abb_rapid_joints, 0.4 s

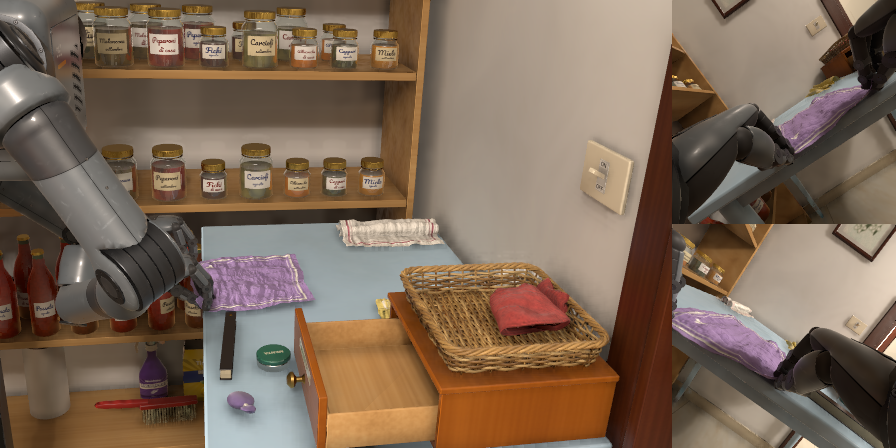R joints 37 24 -119 101 -44 -97 125, 314 52 22, 56 15 -81, 81 11 58, 0, tips 15 40 125, 24 51 125, 6 50 126, -13 48 121. L joints -61 14 -17 117 -9 16 13, 284 237 12, 57 -12 -81, -82 4 -57, 0, tips 16 -41 125, 24 -49 124, 6 -50 126, -13 -48 121. Torso joints 689. Base. Camera 342 -1144 630, 17 92 -36, 99 -16 4
T_ROB_R: MoveAbsJ [37.3,23.5,-118.7,101.2,-44.4,-97.2,125.1], vmax, fine, tool0;
T_ROB_R: g_MoveTo 0.0;
T_ROB_R: Set_thumb [15.3,39.5,124.7];
T_ROB_R: Set_index [23.8,50.6,125.0];
T_ROB_R: Set_middle [5.6,50.3,126.0];
T_ROB_R: Set_ring [-12.6,47.8,121.2];
T_ROB_L: MoveAbsJ [-60.7,13.6,-16.9,117.1,-8.7,16.3,13.0], vmax, fine, tool0;
T_ROB_L: g_MoveTo 0.0;
T_ROB_L: Set_thumb [16.1,-40.5,124.8];
T_ROB_L: Set_index [23.6,-49.0,124.4];
T_ROB_L: Set_middle [5.6,-49.6,125.7];
T_ROB_L: Set_ring [-12.6,-47.9,121.1];
Set_torso [689.2];
Set_base [0.0,0.0,0.0];

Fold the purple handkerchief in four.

T_ROB_R: Set_thumb [18.0,54.9,119.9];
T_ROB_R: Set_index [22.8,42.8,122.2];
T_ROB_R: Set_middle [5.6,45.4,123.2];
T_ROB_R: Set_ring [-13.2,47.7,121.2];
T_ROB_L: MoveAbsJ [-60.1,13.1,-17.1,116.4,-8.8,16.2,12.7], vmax, fine, tool0;
T_ROB_L: Set_thumb [17.1,-40.3,123.7];
T_ROB_L: Set_index [24.2,-54.2,124.9];
T_ROB_L: Set_middle [5.6,-53.7,124.5];
T_ROB_L: Set_ring [-13.2,-53.4,121.1];
